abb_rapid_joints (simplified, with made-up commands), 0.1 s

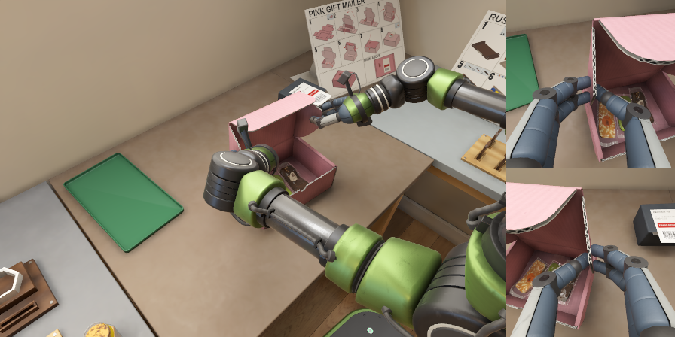R joints -3 -14 98 61 -61 36, 514 -86 168, 76 23 -61, 29 -96 0, 0, tips 0 -7 145, 12 7 146, -12 8 144. L joints 10 -13 97 63 -73 28, 514 152 167, 76 -23 -61, -30 -96 0, 0, tips 0 8 145, 12 -7 145, -12 -5 145. Torso joints 828. Base. Camera 69 459 692, 55 -43 -72, -61 -79 1
T_ROB_R: MoveAbsJ [-3.3,-13.8,98.1,61.1,-61.1,35.5], v10, fine, tool0;
T_ROB_R: g_MoveTo 0.0;
T_ROB_R: Set_thumb [0.0,-6.7,144.6];
T_ROB_R: Set_index [11.5,7.1,146.3];
T_ROB_R: Set_middle [-11.5,7.9,144.2];
T_ROB_L: MoveAbsJ [10.1,-13.1,97.2,62.7,-72.9,28.2], v10, fine, tool0;
T_ROB_L: g_MoveTo 0.0;
T_ROB_L: Set_thumb [0.0,8.3,144.6];
T_ROB_L: Set_index [11.5,-6.7,145.4];
T_ROB_L: Set_middle [-11.5,-5.1,144.6];
Set_torso [827.9];
Set_base [0.0,0.0,0.0];

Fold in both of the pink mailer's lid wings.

T_ROB_R: MoveAbsJ [-8.7,-17.8,93.5,78.6,-44.3,20.9], v800, fine, tool0;
T_ROB_R: Set_thumb [0.0,13.0,134.0];
T_ROB_R: Set_index [11.5,-11.7,136.8];
T_ROB_R: Set_middle [-11.5,-5.8,138.5];
T_ROB_L: MoveAbsJ [6.8,-18.0,93.6,77.1,-58.8,17.4], v600, fine, tool0;
T_ROB_L: Set_thumb [0.0,-12.4,132.8];
T_ROB_L: Set_index [11.5,8.3,138.6];
T_ROB_L: Set_middle [-11.5,11.2,136.3];
